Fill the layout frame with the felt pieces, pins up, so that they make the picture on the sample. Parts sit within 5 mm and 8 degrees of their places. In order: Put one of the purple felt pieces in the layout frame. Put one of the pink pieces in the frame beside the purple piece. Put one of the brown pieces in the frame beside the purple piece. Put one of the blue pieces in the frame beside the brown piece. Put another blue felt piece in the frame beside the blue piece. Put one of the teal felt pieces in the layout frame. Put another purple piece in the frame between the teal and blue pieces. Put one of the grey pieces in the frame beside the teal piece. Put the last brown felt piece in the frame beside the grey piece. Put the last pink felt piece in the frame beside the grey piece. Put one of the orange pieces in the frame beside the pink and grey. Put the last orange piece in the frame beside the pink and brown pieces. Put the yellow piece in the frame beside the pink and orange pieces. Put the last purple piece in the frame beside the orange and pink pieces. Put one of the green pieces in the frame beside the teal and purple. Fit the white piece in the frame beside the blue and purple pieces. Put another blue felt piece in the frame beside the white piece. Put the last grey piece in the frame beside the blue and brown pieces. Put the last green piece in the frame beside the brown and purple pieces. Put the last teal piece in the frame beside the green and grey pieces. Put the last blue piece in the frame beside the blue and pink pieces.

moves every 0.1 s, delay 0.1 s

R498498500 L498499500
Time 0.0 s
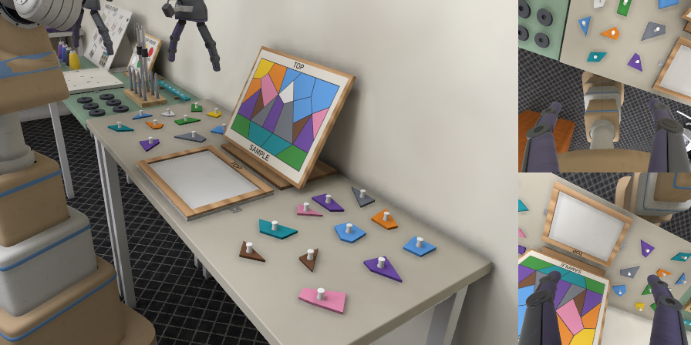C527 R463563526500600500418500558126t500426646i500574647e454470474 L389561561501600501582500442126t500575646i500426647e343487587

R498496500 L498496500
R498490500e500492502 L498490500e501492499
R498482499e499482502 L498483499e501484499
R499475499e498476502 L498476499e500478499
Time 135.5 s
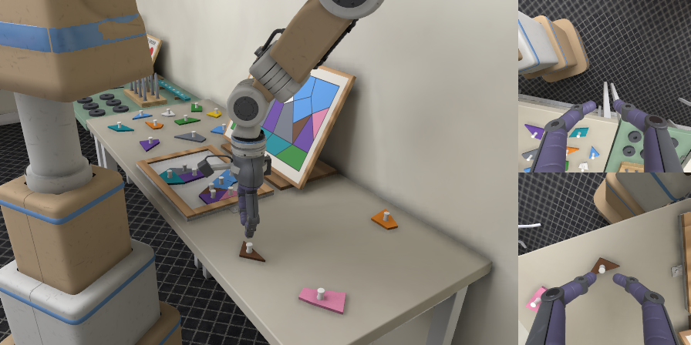C527 R501616424499600499476501597024t500480646i500520646e533505399 L341587562499600499425500566025t500521646i500479646e296494549

R500510499
R499507499
R499505500
R499503499
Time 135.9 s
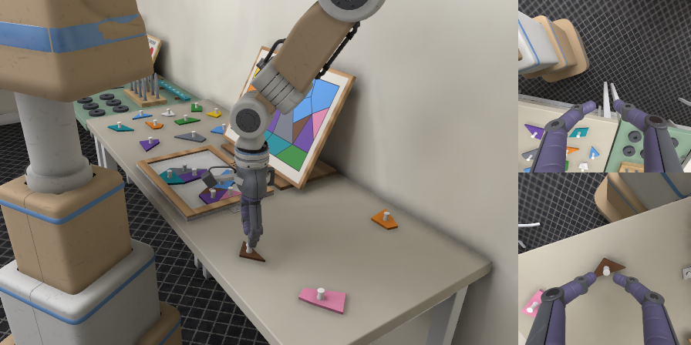C527 R501620424499600499476501597024t500480646i500520646e533507401 L341587562499600499425500567025t500521646i500479646e296494549

R499502499
hold
hold
hold
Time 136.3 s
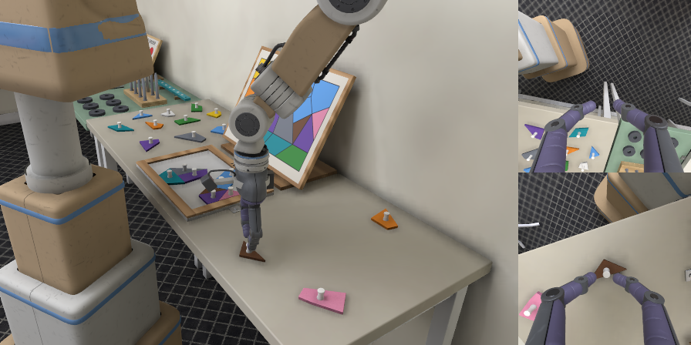C527 R501621424499600499476501597024t500480646i500520646e533508402 L341587562499600499425500566025t500521646i500479646e296494549

hold
hold
R498499500
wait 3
R500502500
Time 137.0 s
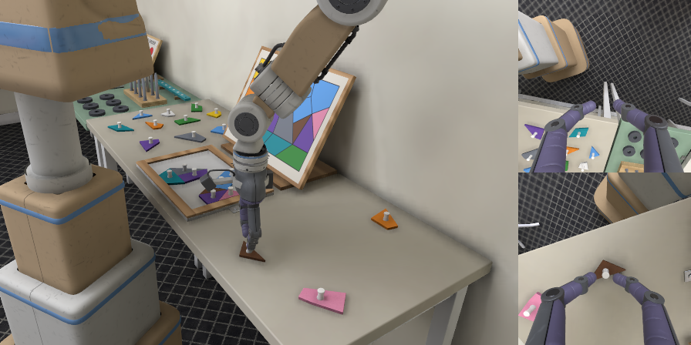C527 R501621424499600499476501597024t500480646i500520646e534508402 L341587562499600499425500566025t500521646i500479646e296494549

R500505500
R501507500
R501507501
R500505500
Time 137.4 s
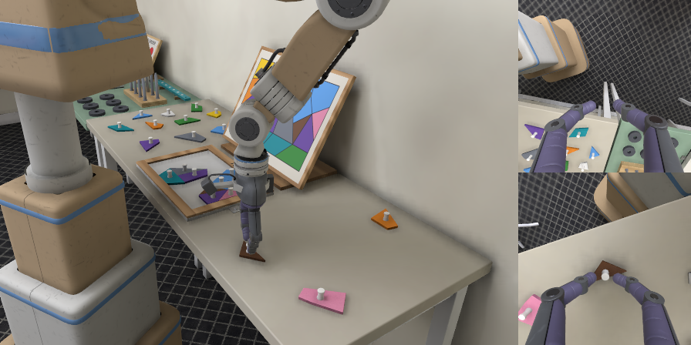C527 R501624425499600499476501597024t500480646i500520646e534510404 L341587562499600499425500566025t500521646i500479646e296494549

R500504499
R500502499
R499501499
hold
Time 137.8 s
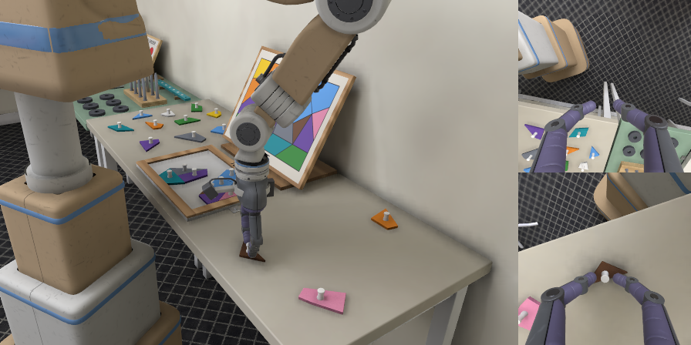C527 R501626425499600499476501597024t500480646i500520646e534511405 L341587562499600499425500566025t500521646i500479646e296494549

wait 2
Rt500504500i500496500
hold
Rt500504500i500496500
Rt500504500i500496500
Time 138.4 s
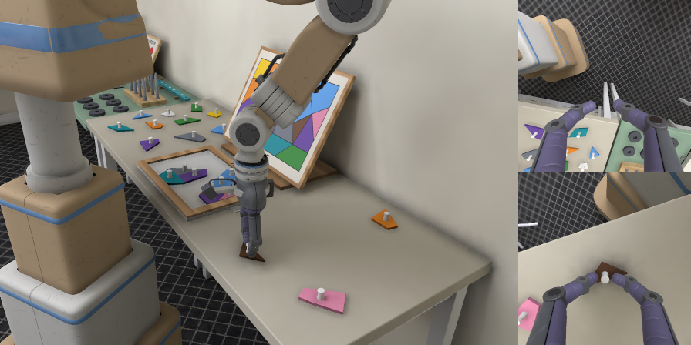C527 R501626425499600499476501597018t500483646i500517646e534512405 L341587562499600499425500566025t500521646i500479646e296494549

Rt500504500i500496500
Rt500504500i500496500
Rt500504500i500496500
Rt500501500i500501500
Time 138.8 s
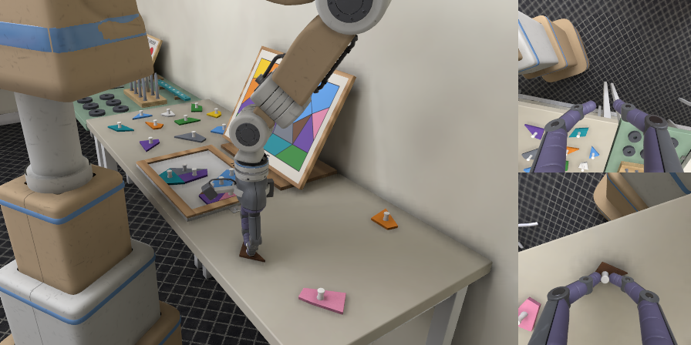C527 R501626425499600499476501597010t500487646i500514646e534512405 L341587562499600499425500566025t500521646i500479646e296494549

Rt500502499i500496498
Ri500495498
Rt500503499i500494498
hold
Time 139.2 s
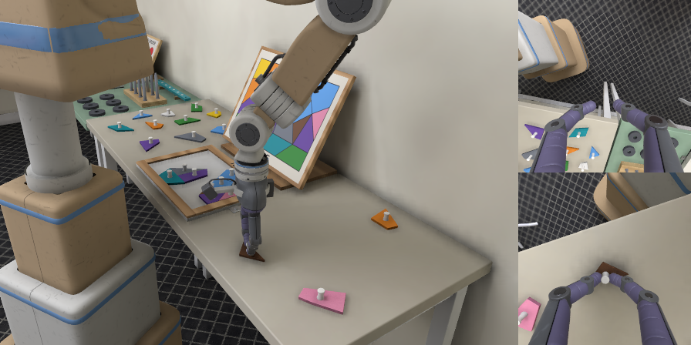C527 R501626425499600499476501597008t500488646i500513646e534512405 L341587562499600499425500566025t500521646i500479646e296494549

Ri500496499
hold
hold
R500493500
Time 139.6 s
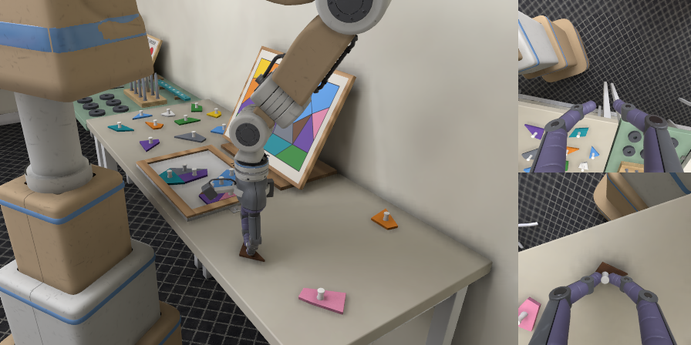C527 R501626425499600499476501597007t500488646i500512646e534512405 L341587562499600499425500566025t500521646i500479646e296494549

R500486500
R499480500500499499500
R497478503500497499500
R491482516500491500500
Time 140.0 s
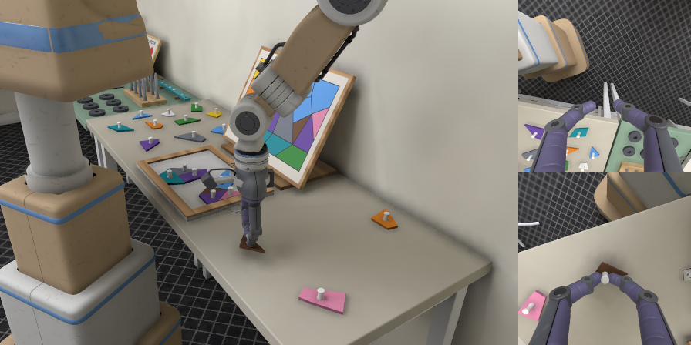C527 R501620425499600499475501597007t500488646i500512646e534508402 L341587562499600499425500566025t500521646i500479646e296494549

R485488529500484501500
R482493535500481500500
R483494536500481500500
R483495535500481500500
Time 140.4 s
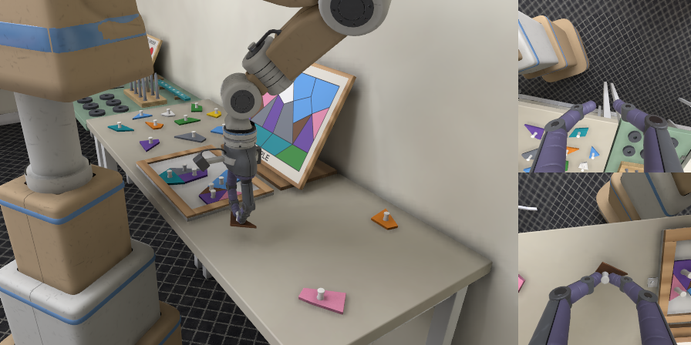C527 R495615437499600500454500589007t500488646i500512646e536512410 L341587562499600499425500566025t500521646i500479646e296494549

R482497534500480499500
R482498534499480499500
R483497534499480500500
R483497533499481500500
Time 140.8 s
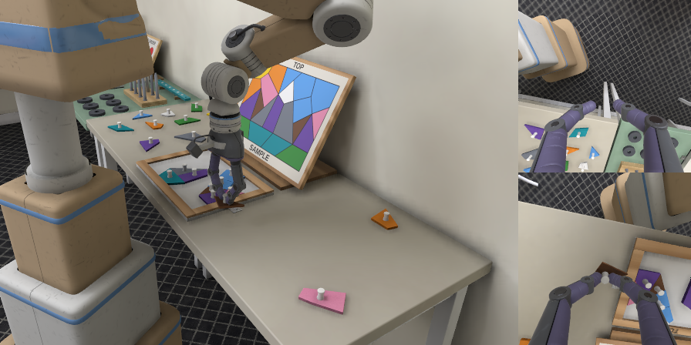C527 R487614453499600499430500572007t500488646i500512646e536521435 L341587562499600499425500566025t500521646i500479646e296494549

R483498531500481500500
R483499533500480500500
R484499534500480500500
R484499533500481500500e481496542
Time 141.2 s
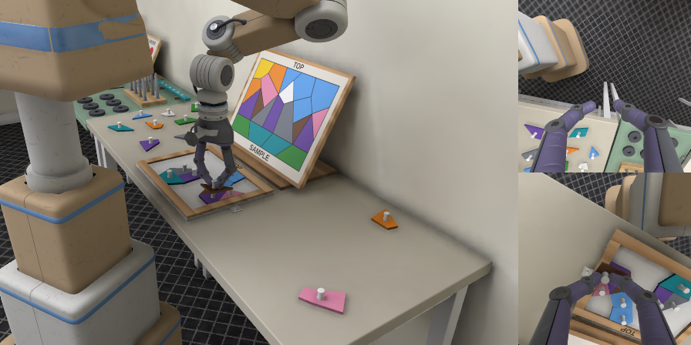C527 R480614467499600499413500549007t500488646i500512646e530523456 L341587562499600499425500566025t500521646i500479646e295494549

R483498533500481500500
R483498534500480500500
R483498536500480500500
R484499535500481500500e478493527
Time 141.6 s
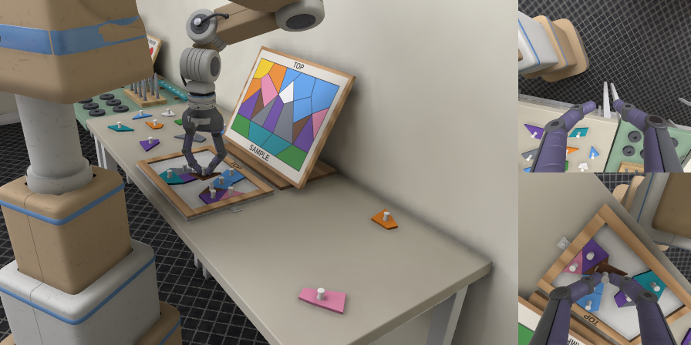C527 R473614482500600498402500522007t500489646i500512646e521522472 L340587563499600499425500566025t500521646i500479646e295495549

R485499533501481500500
R485499533501480500500
R484499533500481500500
R484498533500481500500
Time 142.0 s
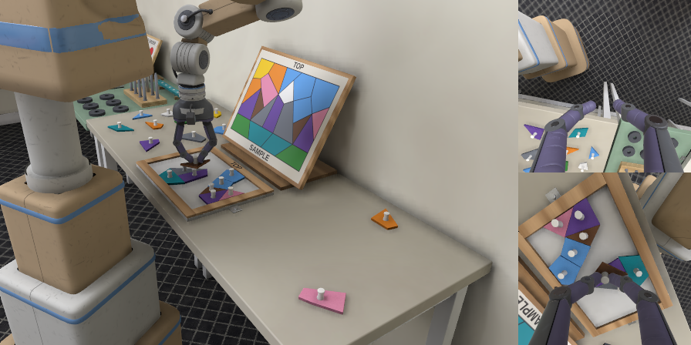C527 R466614497501600498400501493007t500489646i500512646e511520483 L340588563499600499425500566025t500521646i500479646e295495549

R483498531501481500500
R484500527501483500500
R487501523501487500500
R492503516501491500500
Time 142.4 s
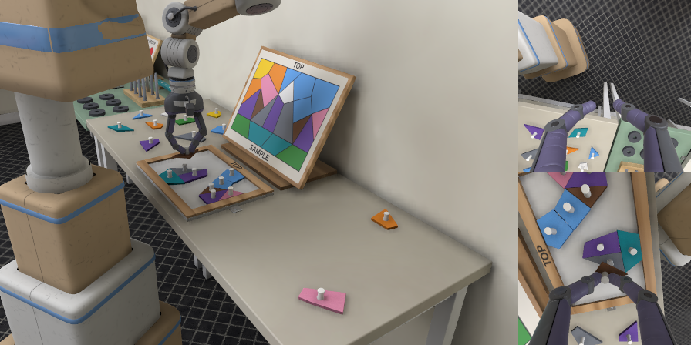C527 R458614510501600498405501467007t500489646i500512646e501518491 L340588563499600499425500566025t500521646i500479646e295495549

R496505509501494500500
R498507503
R499507500
R499505498
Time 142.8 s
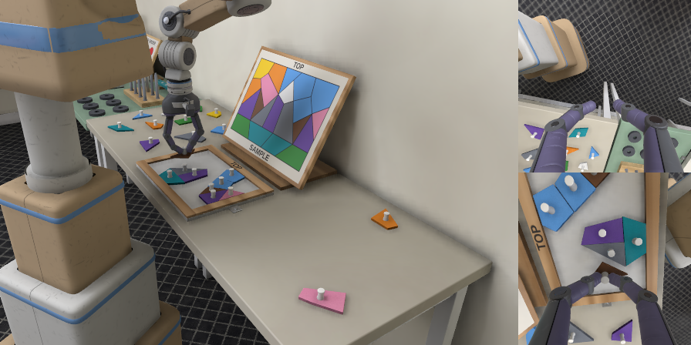C527 R457617514502600499408501461007t500489646i500512646e496519493 L340587563499600499425500566025t500521646i500479646e295495549

R499504498
hold
hold
hold
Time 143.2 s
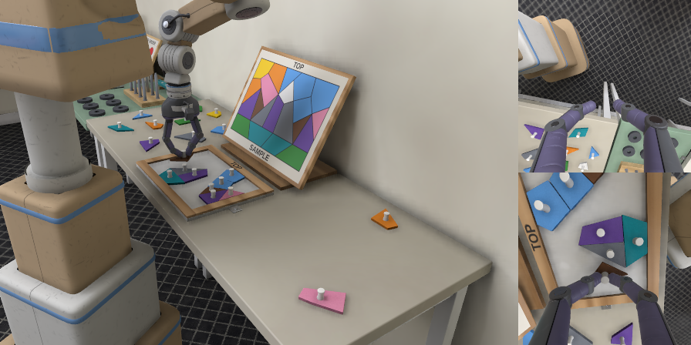C527 R456618514502600499408501461007t500489646i500512646e496520493 L340587563499600499425500566025t500521646i500479646e295495549

R501499499
hold
R501501498
R501504497500499500500
R502505497
R502505497
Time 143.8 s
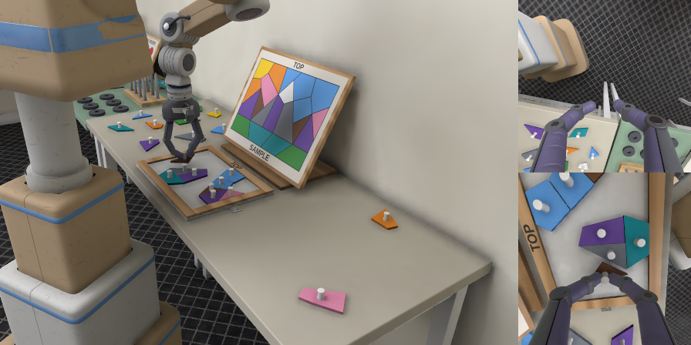C527 R456620514502600499408501460007t500489646i500512646e496521492 L340587563499600499425500566025t500521646i500479646e295495549

R501504498
R500503499
R500501499
R501500498
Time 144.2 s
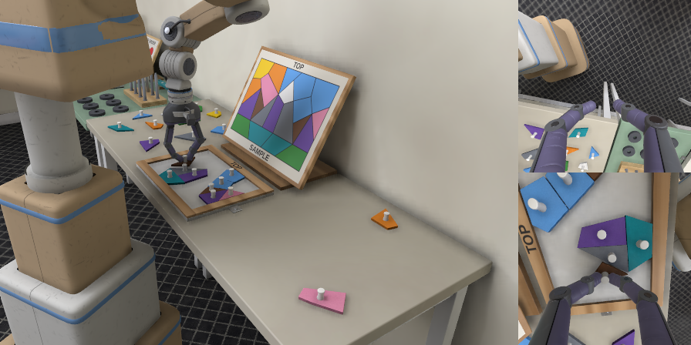C527 R457622513502600499408501460007t500489646i500512646e495522492 L340587563499600499425500566025t500521646i500479646e295495549

hold
hold
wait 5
R500499500
R500500500
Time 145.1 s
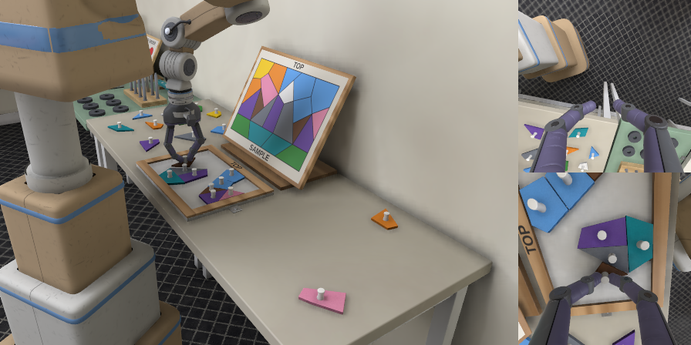C527 R457622513502600499408501460007t500489646i500512646e495523492 L340587563499600499425500566025t500521646i500479646e295495549

R499502500
R500503499
R500503498
R500502498
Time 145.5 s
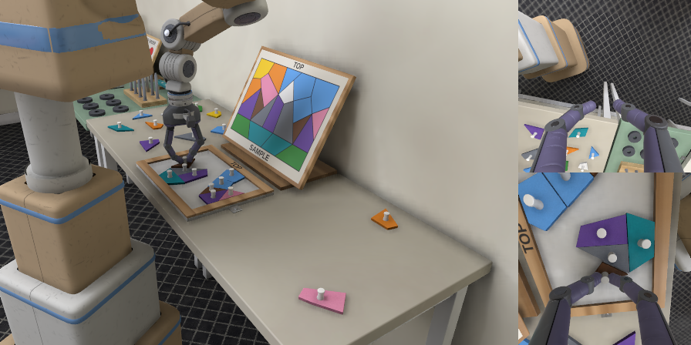C527 R457623514502600499408501460007t500489646i500512646e495523492 L340588563499600499425500566025t500521646i500479646e295495549

R500501498
hold
hold
R500499498
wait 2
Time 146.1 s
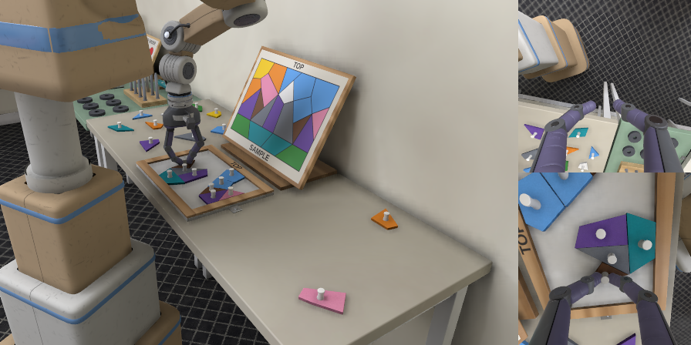C527 R456624513502600499408501460007t500489646i500512646e494524492 L340587563499600499425500566025t500521646i500479646e295495549

hold
Rt500502499i500498499
Rt500501500i500499500
Rt500498500i500502500
Rt500495500i500504500
Rt500492500i500507500
hold
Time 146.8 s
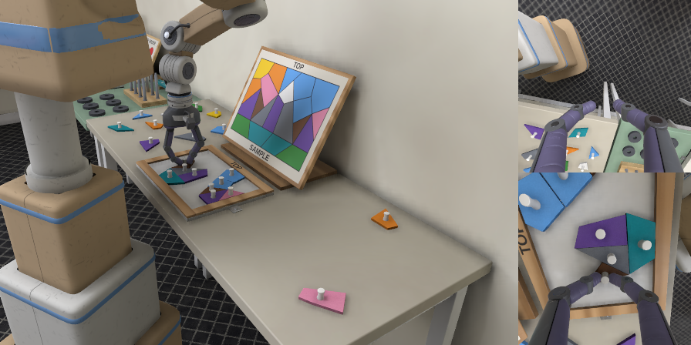C527 R456624513502600499408501460011t500486646i500514646e494524492 L340587563499600499425500566025t500521646i500479646e295495549

hold
hold
hold
hold
R501493499
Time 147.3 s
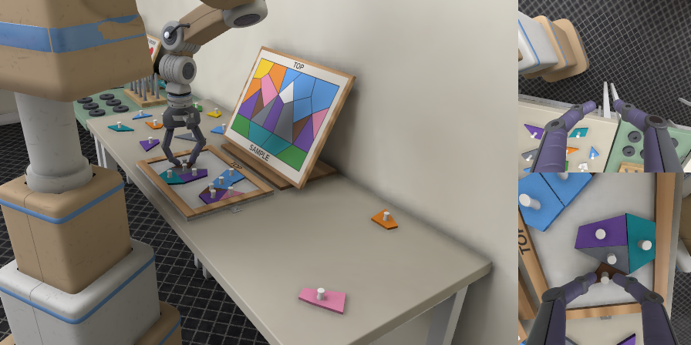C527 R456624513502600499408501460023t500480646i500519646e494524492 L340587563499600499425500566025t500521646i500479646e295495549

R501486498
R502480495
R504478490500501500500e510485500
R513482477500503500500
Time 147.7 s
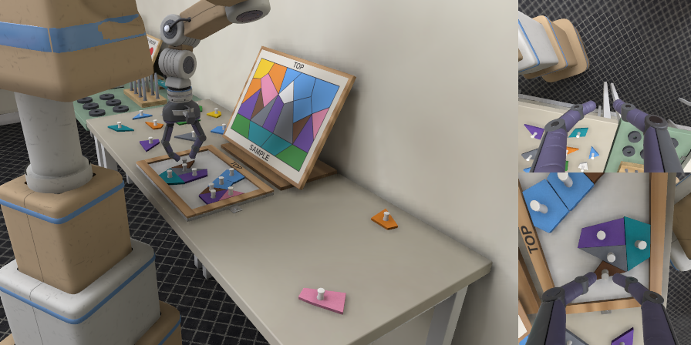C527 R457619513502600499408501460023t500480646i500520646e496521492 L340588563499600499425500566025t500521646i500479646e295495549

R522488465500504500500
R526493458500504501500
R527495455499504500500
R528496452499505500500
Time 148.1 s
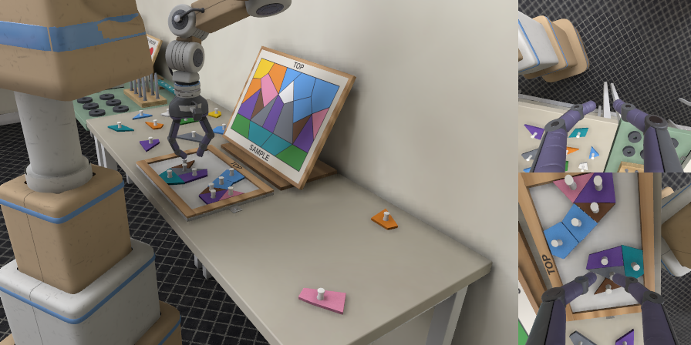C527 R464614501501600500407501464023t500480646i500520646e508518486 L340588562499600499425500566025t500521646i500479646e295494549

R527496452499505500500e531497470
R528496450500505500500
R529495451500504500500
R529497453499504500500
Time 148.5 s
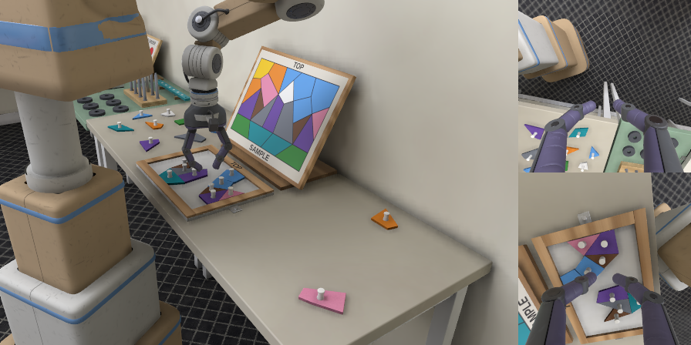C527 R476612481501600500404501471023t500480646i500520646e522517472 L340587563499600499425500566025t500521646i500479646e295494549

R527499456499505500500
R528498456500505500500
R529497454500505500500
R528498454500504500500
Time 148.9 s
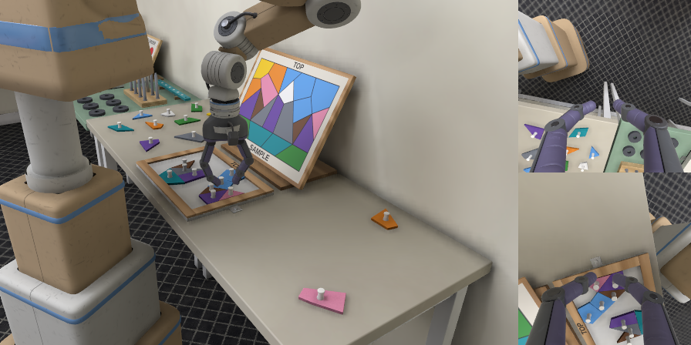C527 R489612462501600499402501478023t500480646i500520646e535516449 L341587563499600499425500566025t500521646i500479646e295494549

R528499455500504500500
R529500455500505500500
R529501454500505500500
R528501455501504499500
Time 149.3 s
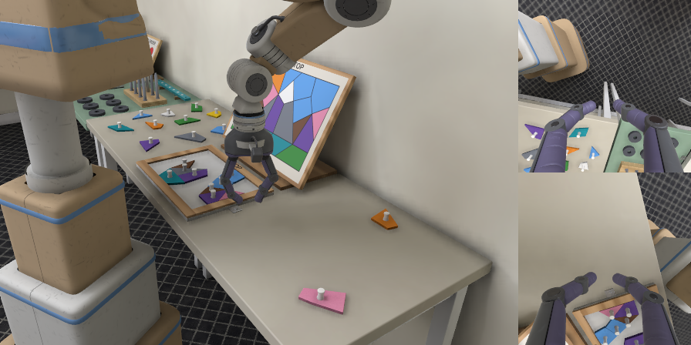C527 R501611443501600499401500485023t500480646i500520646e537509415 L341587562499600499425500566025t500521646i500479646e295494549

R527500455501504499500
R526499455500505500500
R528499454500505500500
R528500455501504500500e477483469
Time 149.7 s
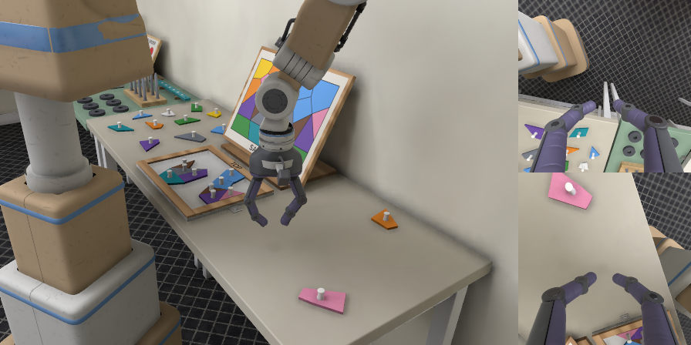C527 R513612424501600499400501492023t500480646i500520646e528499390 L341587562499600499425500566025t500521646i500479646e296494549

R528502456501504500500
R527503457500505500500
R524503461500504499500e490495490
R518504468500503499500
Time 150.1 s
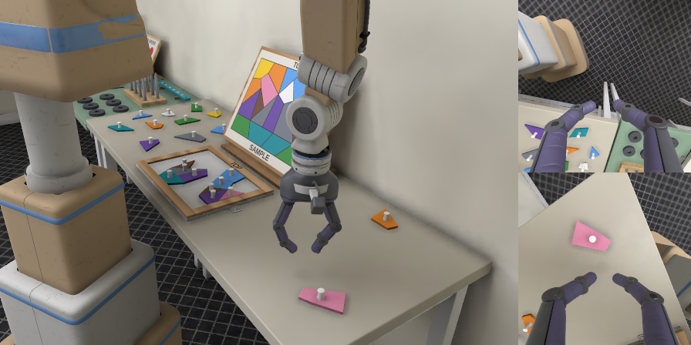C527 R526613405500600500400500498023t500480646i500520646e521493380 L341587562499600499425500566025t500521646i500479646e296494549

R511506475
R504509486500501500500
R500512494
R499511498e510507510
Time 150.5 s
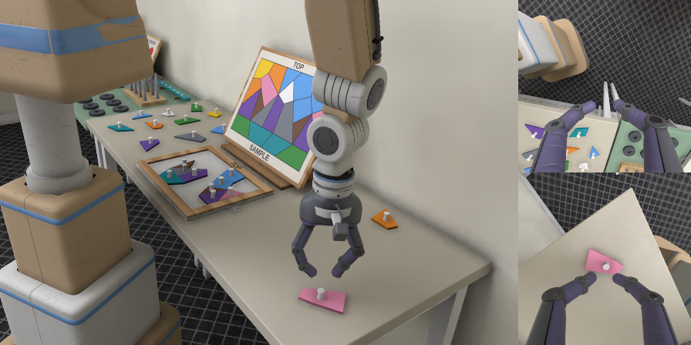C527 R531616395500600500400500501023t500480646i500520646e520493379 L341587562499600499425500566025t500521646i500479646e296495549

R500508499
R499505499e508503510
R499504499
hold
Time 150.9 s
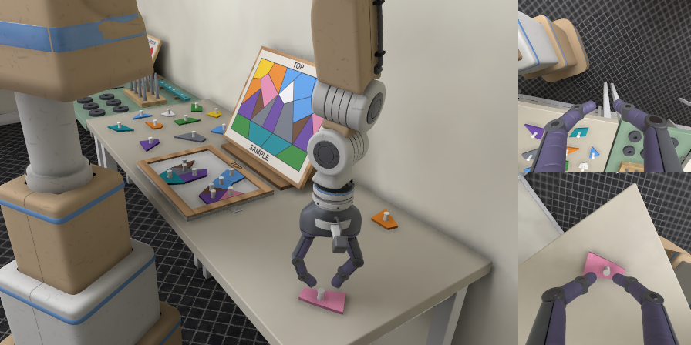C527 R532621394500600500400501501023t500480646i500520646e523496383 L341587562499600499425500566025t500521646i500479646e296494549

hold
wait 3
R498499500
hold
R499499500
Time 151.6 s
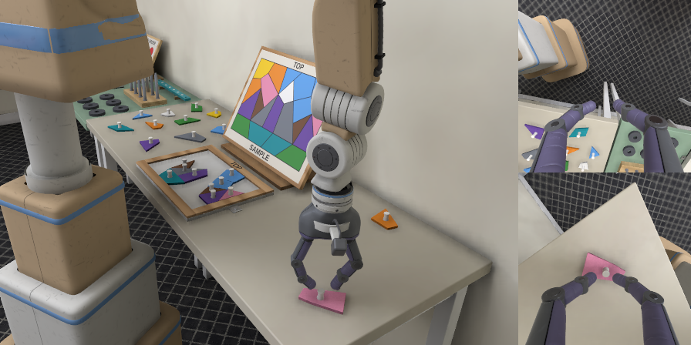C527 R531621394501600500400501501023t500480646i500520646e524496384 L341587562499600499425500566025t500521646i500479646e296494549

hold
hold
R499502499
R499506498
R499507497e508506511
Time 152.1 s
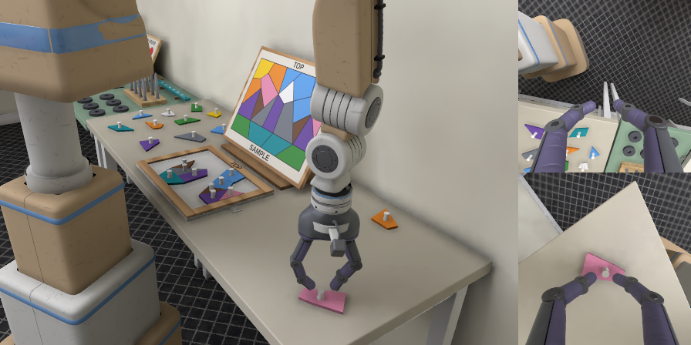C527 R531622394501600500400501501023t500480646i500520646e524496385 L341587562499600499425500566025t500521646i500479646e296494549

R499506498
R498505499
R498504500
R499502499
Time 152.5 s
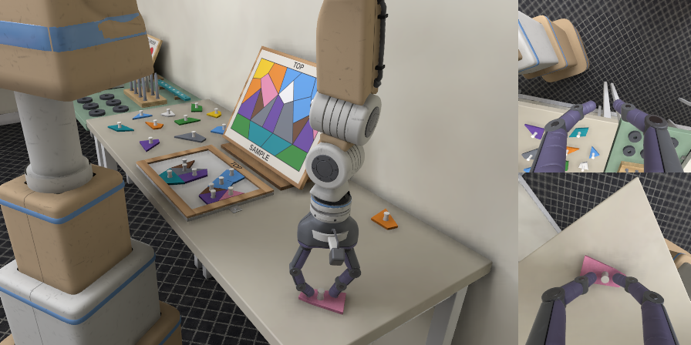C527 R531625394500600500400500501023t500480646i500520646e527499389 L341587562499600499425500566025t500521646i500479646e296494549

Re503501505 Le500500499
R498499499
R498499500
hold
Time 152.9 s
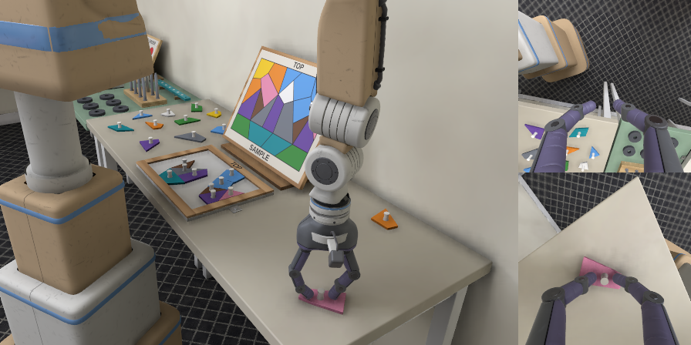C527 R531626393501600500400501501023t500480646i500520646e528500390 L341587562499600499425500566025t500521646i500479646e296494549

hold
hold
R500499500
R500498500
R500498501
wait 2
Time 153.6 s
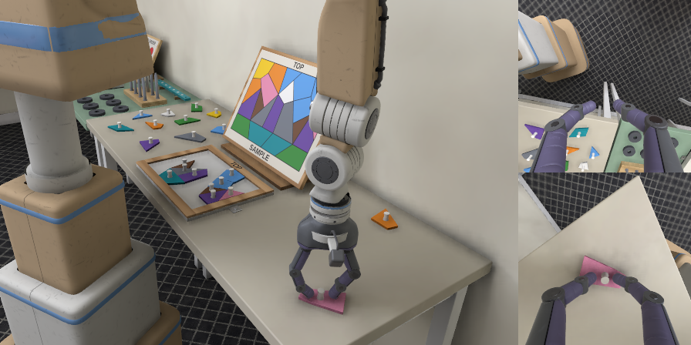C527 R531626394501600500400501501023t500480646i500520646e528499390 L341587562499600499425500566025t500521646i500479646e296494549

hold
Rt500505500i500496500
hold
Rt500505500i500496500
Rt500505500i500496500
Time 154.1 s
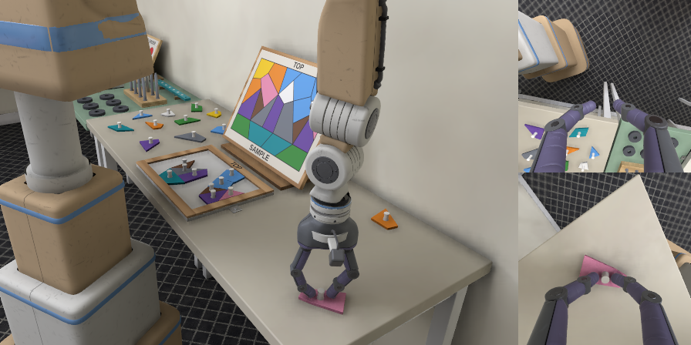C527 R531626394501600500400501501016t500484646i500517646e528499390 L341587562499600499425500566025t500521646i500479646e296494549

Rt500505500i500496500
Rt500505500i500496500
Rt500501500i500499500
Rt500503498i500495498
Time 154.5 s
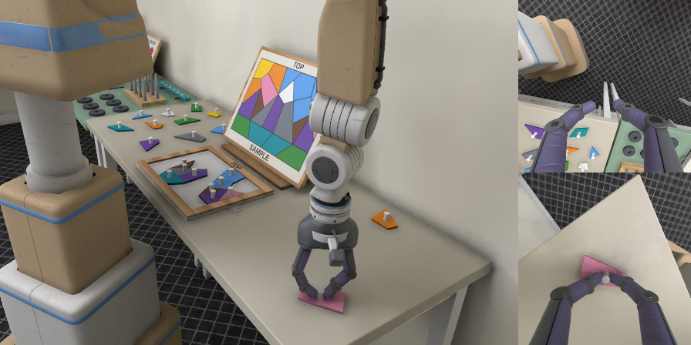C527 R531626394501600500400501501009t500489647i500514647e528499390 L341587562499600499425500566025t500521646i500479646e296494549

hold
Rt500504499i500494498
hold
hold
